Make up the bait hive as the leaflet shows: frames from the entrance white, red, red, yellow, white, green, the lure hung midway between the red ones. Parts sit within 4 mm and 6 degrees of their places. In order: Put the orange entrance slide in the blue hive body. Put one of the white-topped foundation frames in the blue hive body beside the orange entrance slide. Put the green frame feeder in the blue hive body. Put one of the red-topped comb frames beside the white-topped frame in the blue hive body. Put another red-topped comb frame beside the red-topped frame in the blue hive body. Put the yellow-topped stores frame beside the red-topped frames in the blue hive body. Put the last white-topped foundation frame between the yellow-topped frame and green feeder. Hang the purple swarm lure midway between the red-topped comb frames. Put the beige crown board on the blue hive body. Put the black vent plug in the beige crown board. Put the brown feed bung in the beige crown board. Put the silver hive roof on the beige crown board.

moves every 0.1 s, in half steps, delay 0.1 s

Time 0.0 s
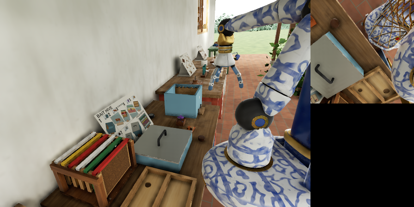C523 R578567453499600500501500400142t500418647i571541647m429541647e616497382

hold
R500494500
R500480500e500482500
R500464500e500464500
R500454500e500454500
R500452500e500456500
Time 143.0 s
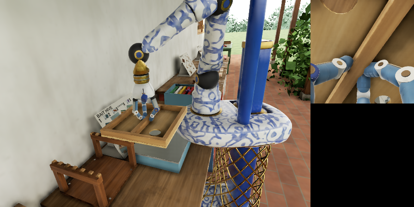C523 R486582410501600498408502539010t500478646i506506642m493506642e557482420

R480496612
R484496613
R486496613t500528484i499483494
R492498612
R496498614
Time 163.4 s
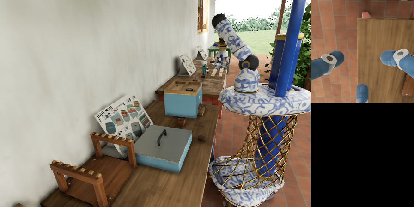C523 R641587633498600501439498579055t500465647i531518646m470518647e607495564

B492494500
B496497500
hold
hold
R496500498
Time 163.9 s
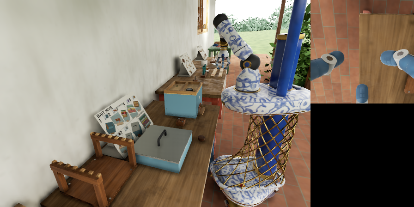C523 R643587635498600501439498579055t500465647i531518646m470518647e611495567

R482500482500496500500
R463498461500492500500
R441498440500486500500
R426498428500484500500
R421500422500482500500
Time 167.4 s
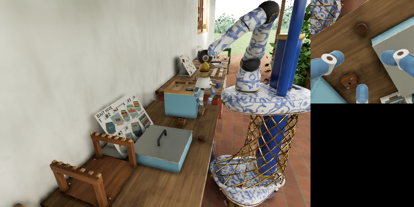C523 R564603478499600501401499489055t500465647i531518646m470518647e630492473

R498612498e440548468
R500614502e437552474
R499612504e434556478
R499612504e432562481
R500606502e435562488
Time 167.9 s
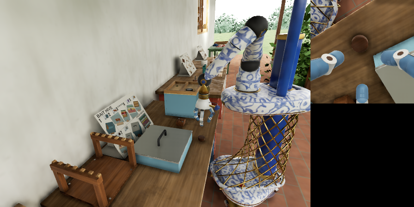C523 R564633477500600501401500488055t500465647i531518646m470517647e615506463

R500588502e446554493
R499564504e460540499
R500532502e478520501
R500510502e490506503
Re496500503
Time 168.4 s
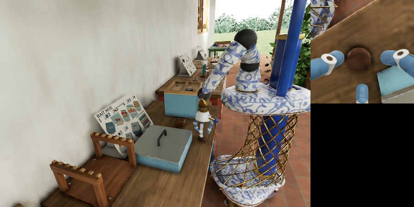C523 R564650477499600500401499488055t500465647i531518646m470517647e604519461

hold
R500502502
R499516510498500500500
R498530518
R496534516
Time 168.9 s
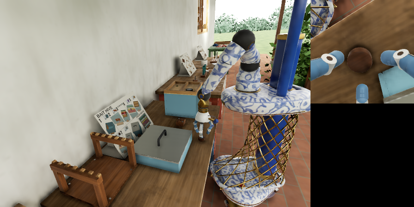C523 R563652479499600499401499488055t500465647i531518646m470517647e602519461

R499530510
R499528504e484526498
R500526500498500500500e489524495
R500516500e492514499
hold
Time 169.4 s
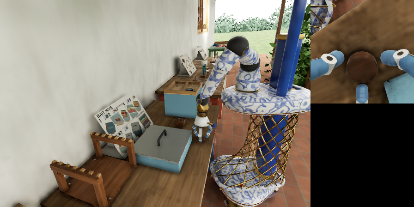C523 R563660480500600498401499488055t500465647i531518646m470517647e596526462

hold
Rt500504500i498499501m503498500
Rt500506500i493496501m508496500
Rt500506499i490495500m505497499
Rt500506500i495497500m505497500
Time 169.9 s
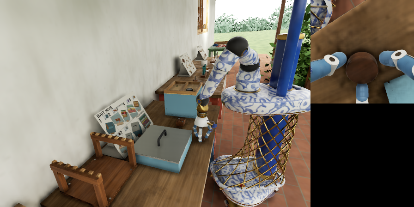C523 R563660481499600498401499488046t500469647i528516647m474515647e595526462

Rt500502499i498499499m501499499
Rt500504499i495497498m506497498
Rt500507497i491495496m510494496
Rt500508497i490495496m510494496
Rt500509497i490495496m510494496
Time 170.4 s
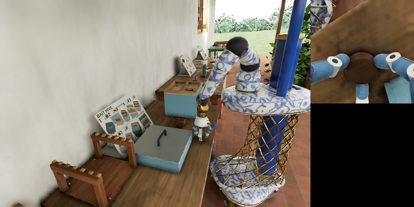C523 R563660481499600498401499488037t500473646i523513646m477513646e596526462

hold
hold
R500484500i491494496
R500466500
R500442500
R500424500
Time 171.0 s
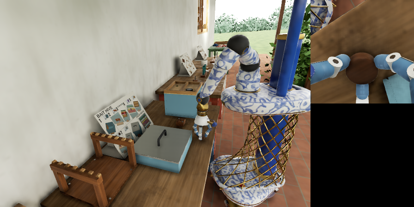C523 R563657481499600498401499488036t500474646i522513646m477513646e597523463

R499406504e552436507
R499396508502502498500
R498392516
R496394528500504500500
R493398541500506500500e544444532
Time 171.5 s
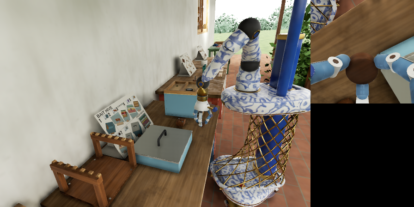C523 R563632482499600498401499489036t500474646i522513646m477513646e610506466

R491404551502506498500
R490416565502506498500
R488426579502508498500
R484440591502510498500
R483452599502512498500e483486536
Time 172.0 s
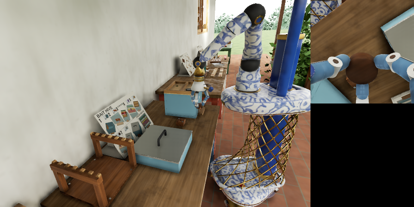C523 R560608497499600498400499495036t500474646i522513646m477513646e618492478

R483466605502512500500e472494533
R482478607502512500500e460500533
R482488609500512500500e449504536
R482494609500512498500
R482498611502512500500
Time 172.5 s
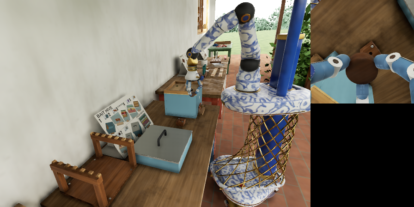C523 R555600525499600498400499505036t500474646i522513646m477513646e609490488

R484500607502512500500
R484500607502512500500e444522543
R482500607502510500500m510493496e444526545
R482500607502510500500e447528554
R484500609502512500500e448528560
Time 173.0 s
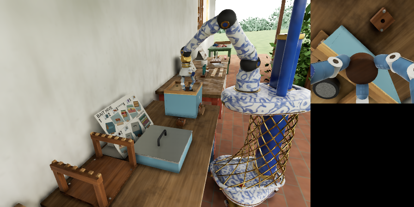C523 R550600554500600498401500516036t500473646i522513646m477513646e593495501

R484500609502512500500e452530562
R482500607502512502500e455534567
R482500609502512502500e461536572
R482498609502512502500e464538574
R482498607502512502500e470540577
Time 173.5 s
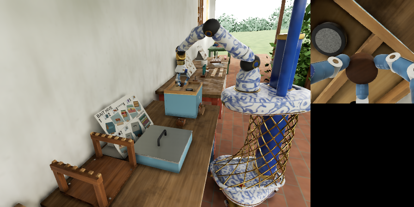C523 R545600583500600499404500527036t500473646i522513646m477513646e580504519

R482500607502512500500e476544582
R482500607502512500500e481548584
R483500601502512502500e487548583
R488500579502508502500e495536568
R491500557502506502500e500526550
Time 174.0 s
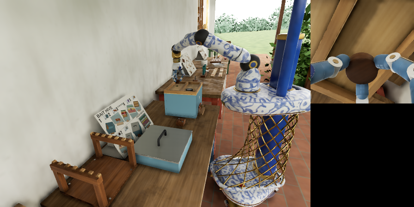C523 R540600611500600499407500537036t500473646i522513646m477513646e574517541

R494500530e501514526
Re499504506
hold
hold
R501518496506500501500
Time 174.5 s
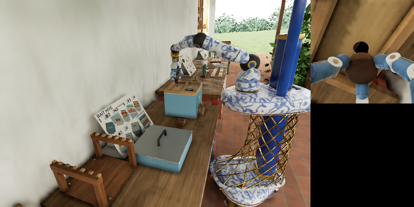C523 R539600619499600499408499540036t500473646i522513646m477513646e574521548

R503536492512500502500
R503544492512500500500
R503542494508500499500
R500536498
R500524498t500506498i494495498m507494497
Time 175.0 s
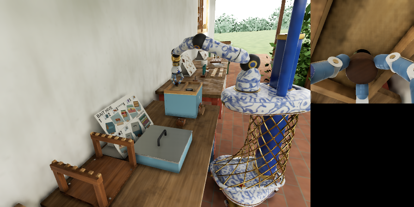C523 R539609618499600507408496540036t500473646i522513646m477513646e572522543

R500512500t500502499i498498499m502498499
Rt500499500i500501500m499500500
Rt500499500i501501500m499501500
Rt500499500i501501500m499501500
Rt500498500i502501500m498501500
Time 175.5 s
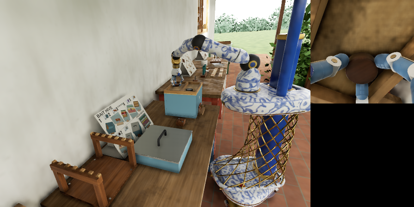C523 R539612618499600507408496540039t500472646i523514646m476514646e571523543

hold
hold
Rt500499500i502501500m499501500
Rm499501500
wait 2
R500484500
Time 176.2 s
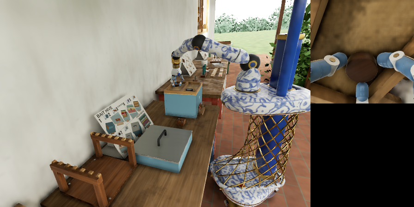C523 R539612618499600507408496540045t500469646i527515646m474515646e571523543

R500464500t500502500i499499500m501499500
R500448498t500501500e507482491
R499442494t500504499i494497499m506497499e508480487
R493458477t500503500i497499500m503499500
R487478456t500502500i498499500m502499500
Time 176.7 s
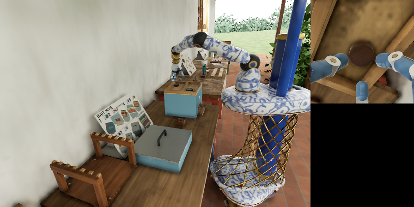C523 R539601617499600507408496540039t500472646i524514646m476514646e572520542

R481494429t500500501i500500501m500500501
R474498404498500500500t500501500i498499500m502498500
R471500392t500505499i493496498m507496498e502482422
R469500391498500500500t500500501i501500500m499500500e504486420
R470500389t500499501e508488424
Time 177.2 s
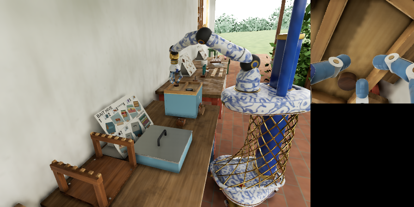C523 R533600594499600507408496540031t500475646i520512645m480511645e573514526

R471500392496500499500e513490429
R472498390t500499500i502501501e514492433
R469500391e516496436
R469500391498500500500e516498438
R469500391e517500442
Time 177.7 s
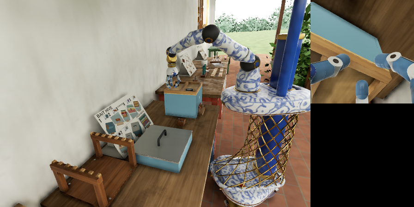C523 R526600564499600505408497540038t500473647i524513647m477513646e577511506

R472500390496500499500e517502444
R472500390
R469500391
R470500389498500500500
R470500389e514514455
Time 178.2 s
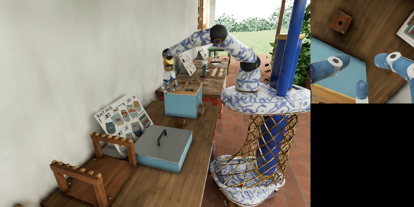C523 R518600535499600504408498540038t500473647i524514647m477513646e582512491

R471500392496500501500e511518457
R470500389
R469500391
R469500391498500500500
R471500392496500499500e501528474
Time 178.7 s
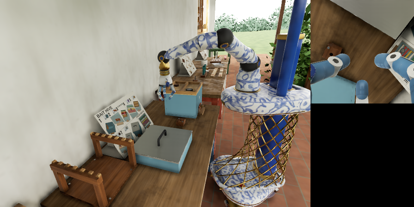C523 R510600505499600502408499540038t500473647i524514647m477513646e585516480

R471502392e499532476
R471508392e495536479
R471522394e488546482
R472538400496500501500e483552488
R477560412e481560490
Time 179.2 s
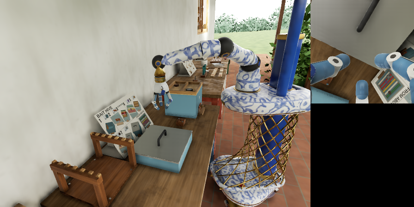C523 R503603476500600501408500540038t500473647i524513647m477513646e584526474

R481578427
R484594450
R490600468
R494584487
R498564498
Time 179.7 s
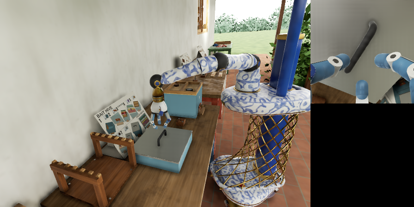C523 R500625461500600500408500540038t500473647i524513647m477513646e578544473

R498532502498498502500
R500510502
R500500500
hold
R500502502
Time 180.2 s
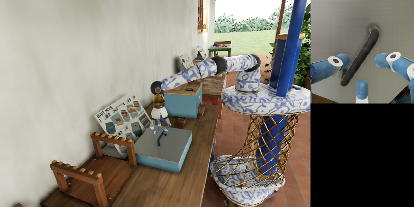C523 R499631461500600499408500540038t500473647i524513647m477513646e577548473

R503514510
R504526517500502500500
R504532515
R503530508
R501528504
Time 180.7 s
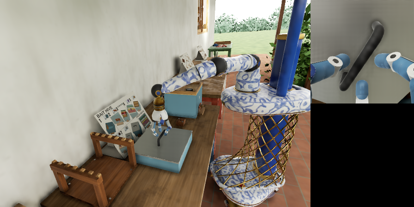C523 R500637463500600499409500540038t500473647i524513647m477513646e577550473

R502526502e498520498
R500516500
hold
hold
Rt500504500i497499500m502499501
Rt500506500i495497500m504498501
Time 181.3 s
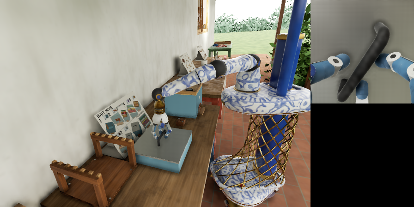C523 R500641464500600499409500541038t500473647i524513647m477513646e577553473

Rt500506500m504498500
Rt500506500i495497500m505497500
Rt500506500i495497500m505497500
Rt500506500i495497500m505497500
Rt500506500i495497500m505497500
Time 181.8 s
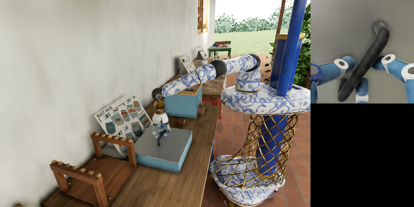C523 R500641464500600499409500540023t500482647i517510647m482510647e577553473

Rt500506500i495497500m506497500
Rt500500499i495497500m505497500
Ri495497499m506497499
Ri495497499m506497499
Ri495497500m505497500
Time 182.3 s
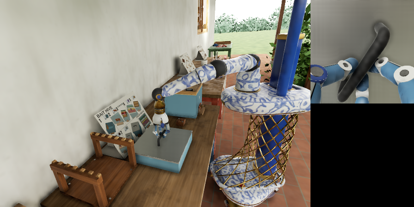C523 R500641463499600499409500540010t500485647i510506647m489506647e577553473

Ri495497500m505497500
Ri497498499m503498499
Rt500509496i489494492m511493492
Rt500517491i479488483m521488483
Rt500523487i473484476m527484476
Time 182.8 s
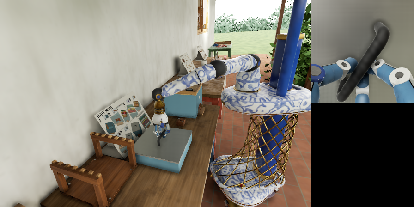C523 R500641464500600499409500541004t500485646i506504647m494504647e577553473

Ri474485478
Rm526486478
hold
hold
R500478500
R500458500
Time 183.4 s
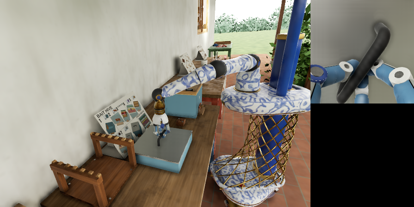C523 R500642464500600499409500540000t500488645i505502645m495502645e577553473

R500432500
R502406502
R503388504
R505382511e514442502
R508382519
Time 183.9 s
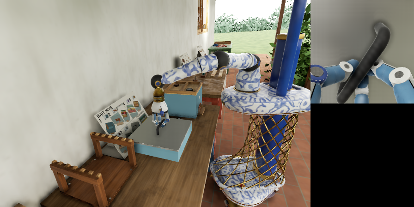C523 R500621464499600499408500540000t500488645i505502645m495502645e579542472

R513386528
R517388542
R521396555
R526406568
R532418581e525442513
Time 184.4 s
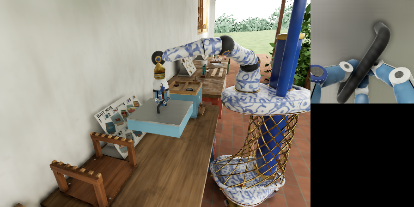C523 R504594474499600499408499540000t500488645i505502645m495502645e585524474

R537436589
R538450596
R541462604
R541472608
R543482610e509468527
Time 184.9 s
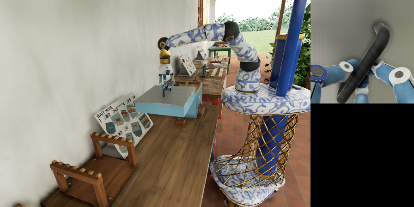C523 R513581499499600498408499540000t500488645i505502645m495502645e591509479

R543488608
R541492606
R543494608
R543494608
R543494606e493486539
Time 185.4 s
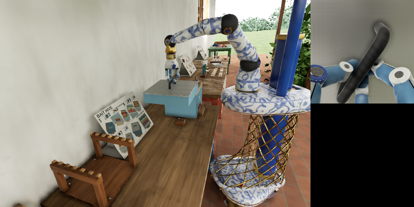C523 R524580528499600498408499540000t500488645i505502645m495502645e593501488

R543492606e489490539
R541492604
R543494606
R541494606
R543492606e483500552
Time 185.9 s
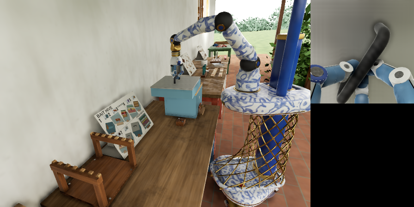C523 R534580556499600499408499540000t500488645i505502645m495502645e591497500

R541492604
R541494604502498498500
R541494604
R543492604
R540492598e486512565
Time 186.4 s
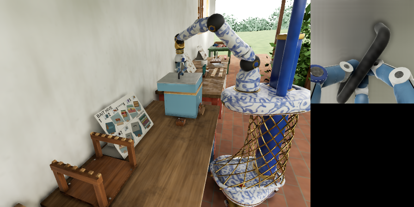C523 R545580585499600499408500539000t500488645i505502645m495502645e587497516

R532494581e487514553
R523494555e491510539
R513492528
hold
hold
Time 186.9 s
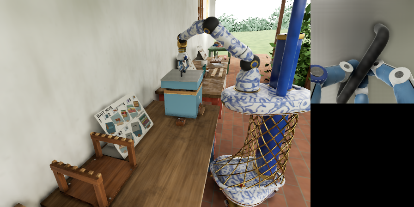C523 R551580601499600499408499539000t500488645i505502645m495502645e584500529

R500494498
R502496498
R504506497496502499500
R505516493494504499500
R505522495
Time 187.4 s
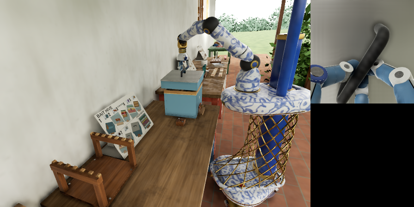C523 R551582600499600498408500540000t500489645i505502645m495502645e584500529

R504520497496502499500
R504518497
R502520500
R500528500
R500538498
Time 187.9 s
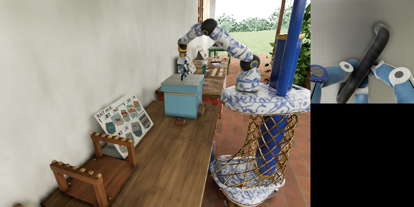C523 R552590599499600496409501541000t500489645i505502645m495502645e582502531

R502542498
R502538500e486518502
R502528500
R502524498t500519488m525486479
R502512498t500512493i483491487m516491487
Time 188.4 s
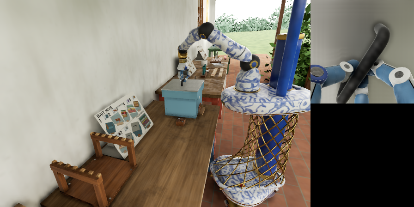C523 R552601599499600496409501541000t500489645i505502645m495502645e579507532

Rt500498499i501502497m499502497
Rt500487502i514510501m486510501
Rt500486502i515510502m485511502
Rt500489502i513508503m487508503
R500500500t500496501
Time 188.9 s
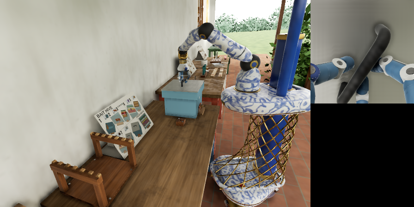C523 R552602599499600496409501541025t500478646i517510646m483510646e578507532

hold
hold
Rt500501500
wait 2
R500488500
R500474500t500497500i502501500m498501500
R500456500t500492500i507504500m493504500
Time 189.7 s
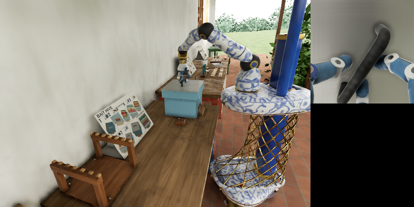C523 R552601599499600496409501541032t500476647i521512647m479512647e579507532

R500442500t500487500i512507500m488507500
R500430500t500484500i514508500m485508500
R500426500i511506500e519478490
R500436500e515484492
R500456500500500500500e510488497
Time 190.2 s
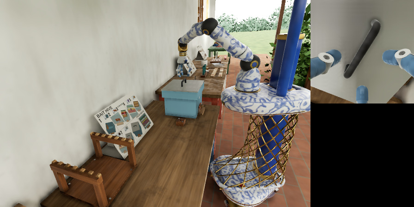C523 R552585599499600496409501541065t500459647i535520647m465520647e583501530

R500478502e504494499
hold
hold
hold
hold
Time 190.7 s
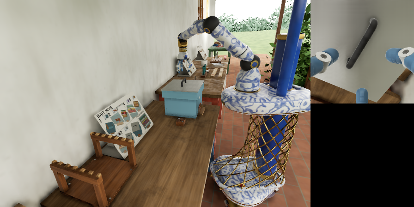C523 R552579599499600496409501541070t500457647i537521647m463521647e585500530

hold
hold
hold
hold
hold
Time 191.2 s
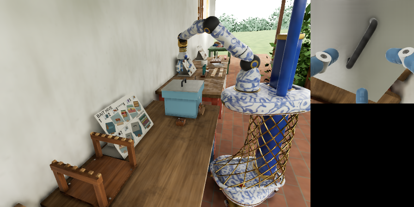C523 R552579599499600496409501541070t500457647i537521647m463521647e585500530

hold
hold
hold
hold
hold
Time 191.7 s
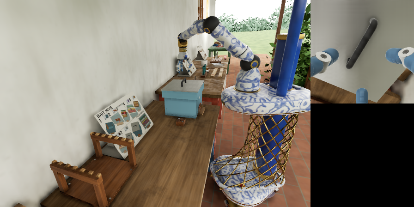C523 R552579599499600496409501541070t500457647i537521647m463521647e585500530

done
